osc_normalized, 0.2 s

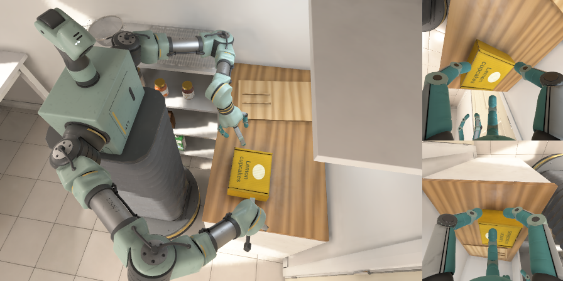R 565 -224 163, 13 24 -96, -87 49 0, 44, tips 0 -30 147, 26 15 146, -26 15 146. L 478 90 201, 36 -10 -93, 50 86 10, 87, tips 0 52 146, 44 -26 147, -45 -26 147. Base. Camera 477 -448 1099, -10 48 -87, 99 17 -2

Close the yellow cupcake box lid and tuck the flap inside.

done
